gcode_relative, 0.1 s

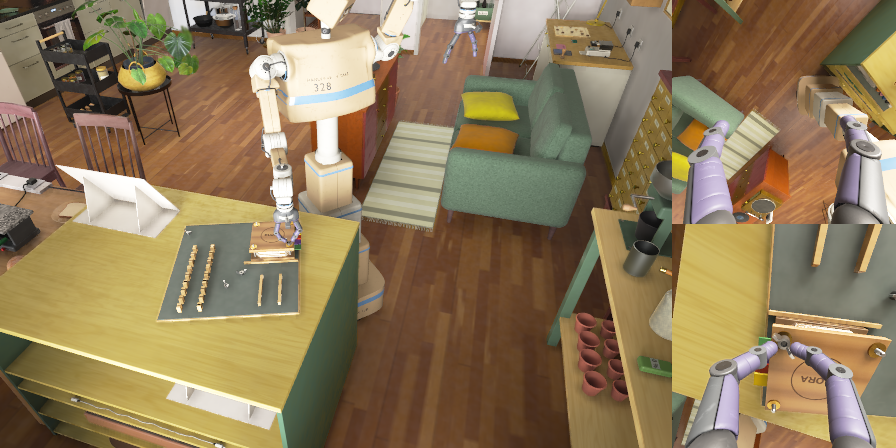R 461 -401 106, 0 0 -100, -33 -94 0, 14, tips 0 -16 146, 0 15 146. L 339 425 615, 0 0 -100, 0 -100 0, 126, tips 0 75 146, 0 -74 147. Base. Camera 1721 -840 1241, -69 35 -63, 46 89 -1

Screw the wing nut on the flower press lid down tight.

T1 G91 G1 X-0.6 Y0.2 Z3.4 A0.3 B0.0 C13.0 S16.1
T1 M100 (thumb) 0.0 -2.2 -0.2
T1 M100 (index) 0.0 3.3 0.4
T2 G91 G1 X-0.3 Y-0.2 Z0.1
